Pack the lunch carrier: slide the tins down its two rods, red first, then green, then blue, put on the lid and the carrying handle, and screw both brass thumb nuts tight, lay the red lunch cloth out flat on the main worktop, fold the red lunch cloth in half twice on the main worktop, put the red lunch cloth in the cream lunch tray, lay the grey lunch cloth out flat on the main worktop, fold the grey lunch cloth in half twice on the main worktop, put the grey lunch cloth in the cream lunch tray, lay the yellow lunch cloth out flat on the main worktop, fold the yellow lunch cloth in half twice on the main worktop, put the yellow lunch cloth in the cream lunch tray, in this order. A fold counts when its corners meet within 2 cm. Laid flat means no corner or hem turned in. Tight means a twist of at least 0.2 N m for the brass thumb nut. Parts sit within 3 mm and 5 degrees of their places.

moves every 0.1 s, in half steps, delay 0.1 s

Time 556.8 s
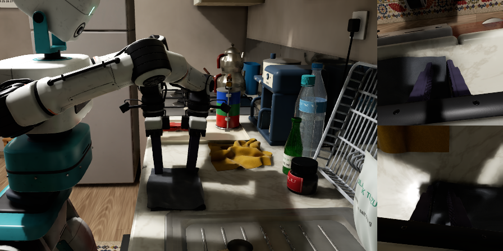C518 R502618492489599495506495400031e479528431 L478618491507600495494505600031e470532567

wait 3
L500510503
R500506500502500501494 L500508503503500500494
hold
R500506500500498500493
R500506500500498500504 L500510503
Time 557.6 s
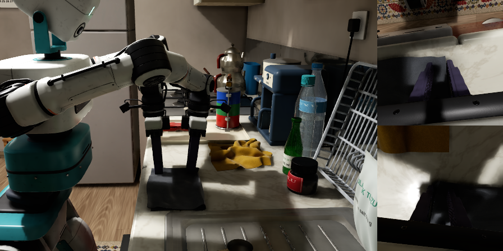C518 R502618492489599495506496400031e479528431 L478618491507600496494505600030e471532567

hold
L499508504
R500506500502500501494 L499508504502500501494
R500508500
hold
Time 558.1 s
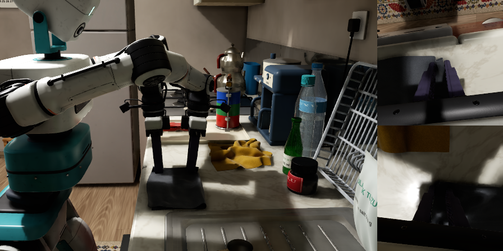C518 R502618492489599495506496400025e479528430 L478618491507600495494505600020e471532567

hold
R500508500499500502494 L499510502503500500494
hold
L499510504502500501500
hold
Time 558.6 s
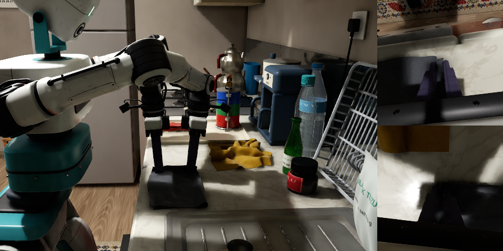C518 R502618492489599495506495400014e479528431 L478618491508600496494505600015e471531566

hold
R500506503500500500495 L497510503502500501495
hold
L497508503
R500506500502500501495 L497508503502500501494
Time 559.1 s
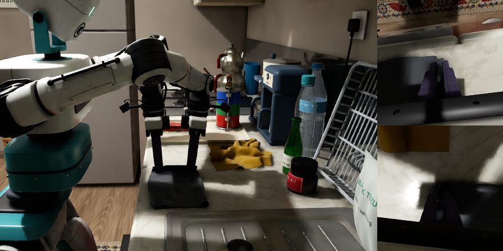C518 R502618492489599494506495400011e479528431 L478618491508600495494505600013e471532567

R500506500502500501495 L497508503502500501494
L499508502502500501494
L497508503502500501494
L497508503502500501494
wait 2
R500504500 L499502502
R501496498 L499494502502502501500
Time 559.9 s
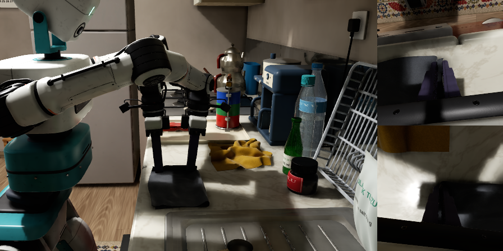C518 R501617492489599495506496400007e479528431 L478618491508600496493505600012e471532567

R501486496 L500484497502502501500
R501478493 L501476493
R500474490 L500472490
R500472487 L500472487
R500474484 L501474483
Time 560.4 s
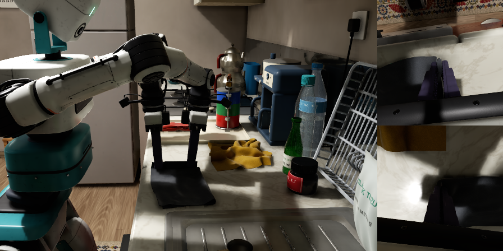C518 R502613491488599495506496400003e478526429 L478613490507600496494504600011e470529566

R500476482 L502476481
R502478478 L502478481
R502478478 L501478480
R502480478502500501500 L502480478
R502482478 L500482477
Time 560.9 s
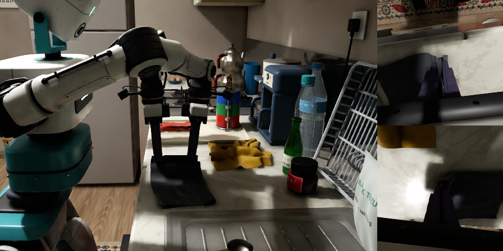C518 R502606486488599495506496400003e477522423 L478606485507600496494504600011e470527561

R502482476502500501500 L502484476
R502484476504500501500 L502484476
R502486476 L502486476
R500488474503500500500 L501488473
R501490473 L501490473497500500500e499492479
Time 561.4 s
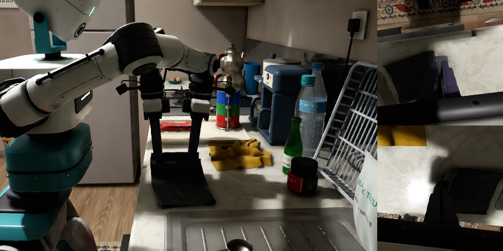C518 R502601479488599498506499400003e475520416 L478602478507600497494504600011e471525555

R503492471 L500492472
R503494471 L503494471496500499500
R501494470 L502494468
R501496470 L501496470497500500500
R501498470 L501498470497500500500
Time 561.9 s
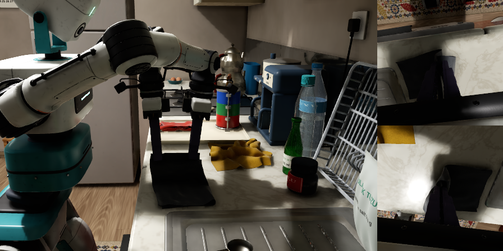C518 R503599471488599499506500400003e473519408 L479599470507600494494506600011e471524549

R501500470 L501500470496500499500
R501500470 L501502470496500499500
R504504470 L503504471
R504506470 L503506471497502500500
R501510470 L501510470496502499500
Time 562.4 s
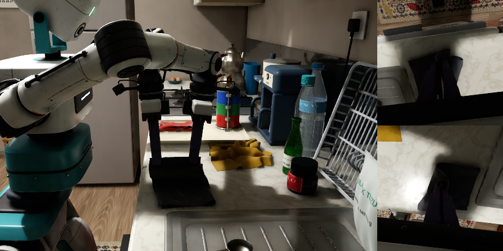C518 R503599463488599499506500400003e472519401 L479599462507599491494509599011e471525543

R500510472 L501510470496500499500
R501510473 L501510473
R503512474e494502482 L503512474497500500500e499504479
R502516476e493502484 L502516476
R500518477e495506483 L500518477497500500500
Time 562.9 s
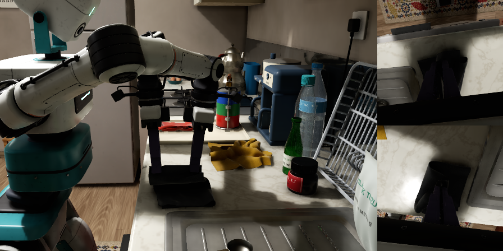C518 R504602455488599499506500400003e470521395 L480602454507599489495512599011e472527537

R502516481e496506486 L500516482
R501512486 L500512487498500499500
L502506494
hold
L500500500
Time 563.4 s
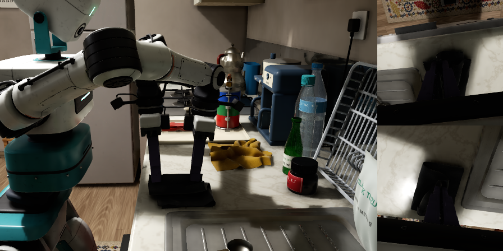C518 R504605451488599499506500400003e469522392 L480606450507599487494513599011e472529533

hold
hold
R502496501 L502496501
R505492504502500501500 L502492504
R505486507 L505488507
R507482508 L507486508502500501500
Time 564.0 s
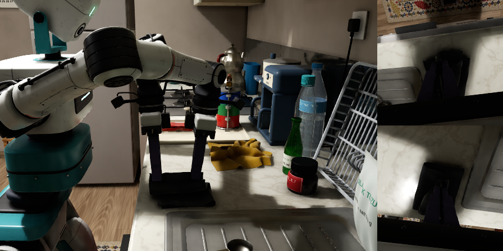C518 R505604452487599500506500400003e469522393 L480605450507599487495513599011e472529534

R508480509 L507484511
R507482511 L508484512503498500500
R507482511 L508486512
R507482511 L508488512
R508484512 L508488512
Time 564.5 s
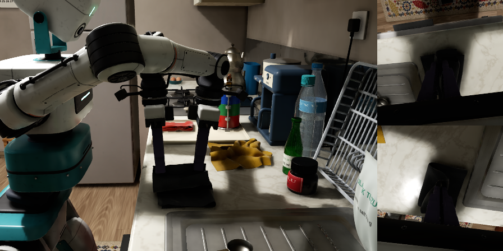C518 R507599454487599500506500400003e470520396 L483601453507599489494512599011e472527535

R508484512 L507488513503500500500
R508486512 L509488515
R508486512 L510488516503500500500
R509486515 L510490516503500500500
R509486515 L509492515503500500500
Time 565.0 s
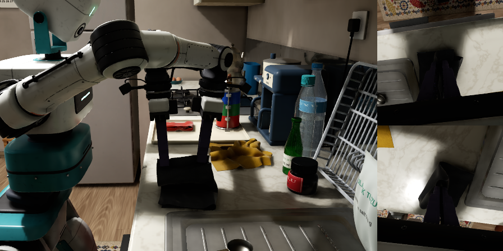C518 R509595458487599500506500400003e471519399 L485597457508599490494510599011e471526538

R506490512 L507494513
R505492509 L506496512502500501500
L502498507
hold
hold
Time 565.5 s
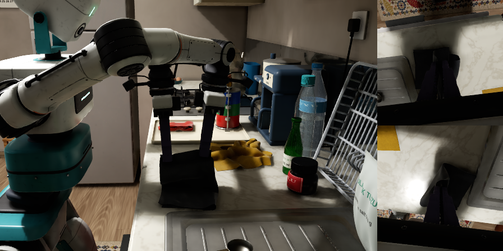C518 R510592460487599499506500400003e471519403 L487596460507599492494509599011e471526540

hold
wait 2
R501502496 L501502496500502500500
R502504491501502498500 L501504493
R503508484500504500500 L502506488498502499500
R501510480498504499500 L501508486498504499500
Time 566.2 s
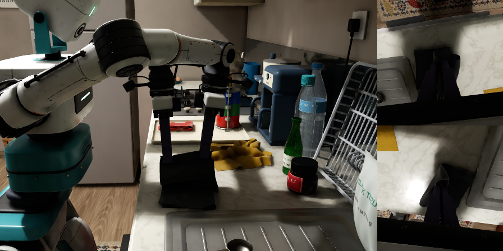C518 R510593459488599500505501400003e471519401 L487597459507599491495509599011e471526539

R502510478498504499500 L503510484498506499500
R501510480500504500500 L504510485e499500489
R502512481500504500500 L503510487498504499500
R502514481500504500500 L501510486498504499500
R501514483498504499500 L503512487498504499500
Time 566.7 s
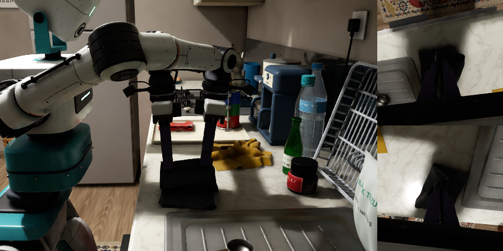C518 R511596453488599500501500400003e470520397 L487599455508599490499510599011e472527537

R501514483498504499500 L504514488498504499500
R503512484500504500500 L502514488497504500500
R503514484499504502500 L502514488497504500500
R501516486499504502500 L502514488498504499500
R501516486500504500500 L502514488498504499500
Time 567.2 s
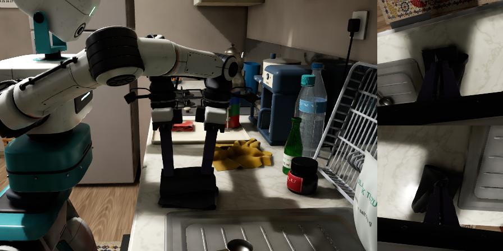C518 R511600449488599499497499400003e470522394 L488603452508599488503512599011e472530535

R500518484498504499500 L502514488498504499500
R501520486498504499500 L503516490498504499500
R503520487500504500500 L502516491498504499500
R500518487500504500500 L502516491498504499500
R500514490 L502514491
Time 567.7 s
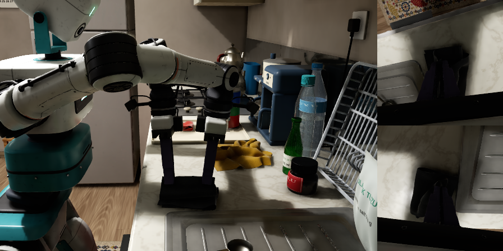C518 R512605445488599499494499400003e469524392 L489607449508599486507514599011e473533533

R501510493500502500500e500498500 L501510496500502500500
R501506496 L501504498
R500502500
hold
hold
R502496504 L499496504
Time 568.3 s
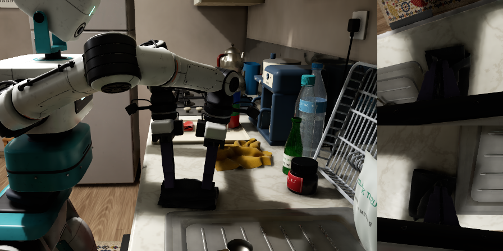C518 R512607444488599500492499400003e469524391 L489609448508599486508514599011e473534532

R501490508 L500492510
R500484516 L500488518500502500500
R499482520500502500500 L500484523502502501500
R501482521 L500484523
R501484521 L500486523503502500500
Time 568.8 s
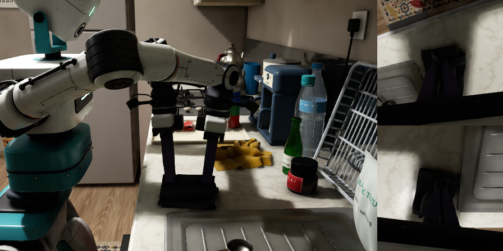C518 R512604447488599500492499400003e470523393 L489606452508599486509513599011e473533535

R501488521 L500488526503502500500
R499490520499502502500 L500492526
R499492520 L501496524503500503500e497490516
R501496521500502500500 L501498524504502501500
R501498521 L501498524504502501500
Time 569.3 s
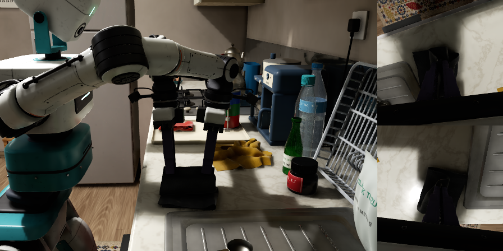C518 R512601453488599499491498400003e471521397 L489604459507599488510511599011e473530541

R501498521 L501500527
R501498524 L500500528504500501500
R501500524500502500500 L501500527506502499500
R500500523 L501500527
R500498523 L501502527503500500500
